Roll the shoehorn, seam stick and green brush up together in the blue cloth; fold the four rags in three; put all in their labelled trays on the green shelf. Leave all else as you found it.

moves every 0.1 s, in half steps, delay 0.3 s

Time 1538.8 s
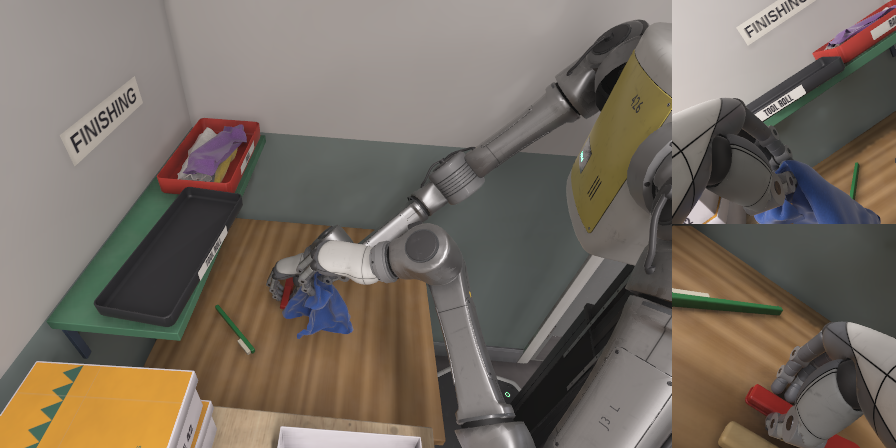C541 R476711418490599494401491509021t516533634i525570635m506570635r489570631e581626444 L500633367466593516591537482000t519450631i524436636m506439635r488443631e565625275

Lt501483492
Lt501483492
R504492501 Lt501483492
R504484501 Lt501483492
R506474502 Lt501483492
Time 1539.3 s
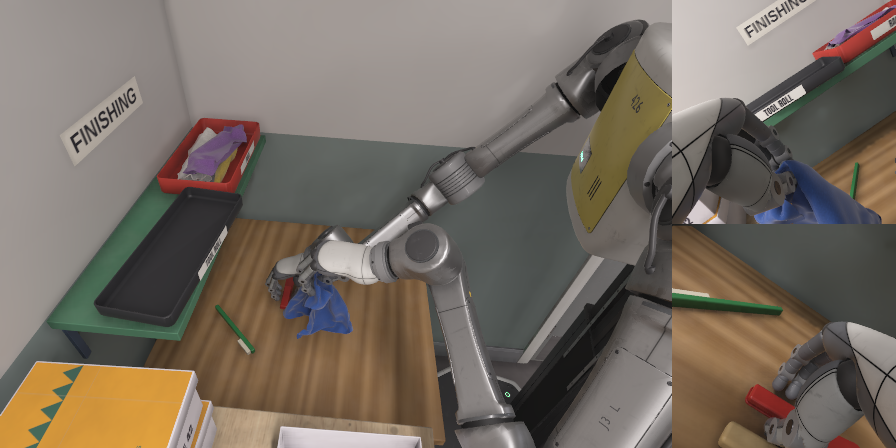C541 R476711418490599494401491509029t515528634i525573635m506573635r489574631e581626444 L500633367466593516591537482000t519450631i524436636m506439635r488443631e565625275

R506468499 Lt501483492
R507466501e501494531 Lt501483492
R508466499t500498500i500502500m500502500r500502500 Lt501483492
R512470501500502500500t499494500i500505500m500505500r500505500 Lt501483492
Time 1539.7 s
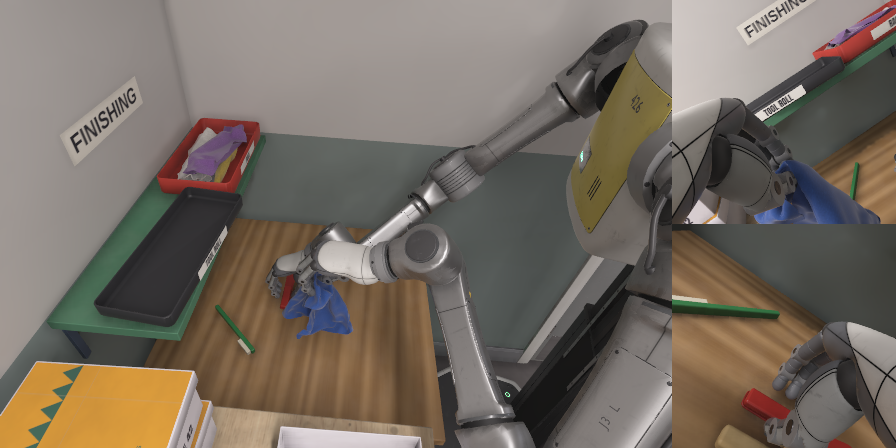C541 R476708418490599494401491509029t515528634i525573635m506573635r489574631e582626447 L500633367466593516591537482000t519450631i524436636m506439635r488443631e565625275

R517474501499504502500i500505500 Lt501483492
R528476504499506502500 Lt501483492
R537476501498508503500 Lt501483492
R549478503499508504500 Lt501483492
